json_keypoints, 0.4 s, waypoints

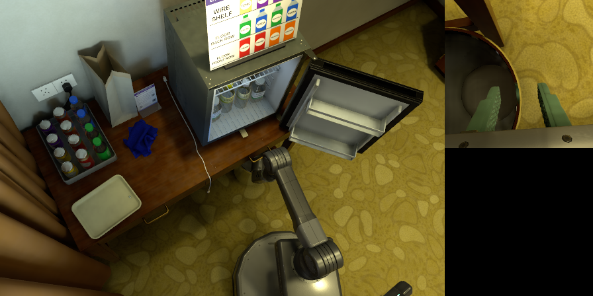R 618 61 316, 18 -40 -90, -91 -41 0, 44. Base. Camera -70 536 2343, 38 -10 -92, -6 -99 9
{"arm": {"points": [596.3, 108.3, 424.1, 646.7, 73.7, 316.0, 588.6, 47.5, 316.1]}, "base": [0.0, 0.0, 0.000]}

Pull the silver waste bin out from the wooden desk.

{"arm": {"points": [602.4, 105.7, 354.4, 652.8, 71.0, 246.3, 594.7, 44.9, 246.4]}, "base": [-0.1, -0.1, 0.000]}
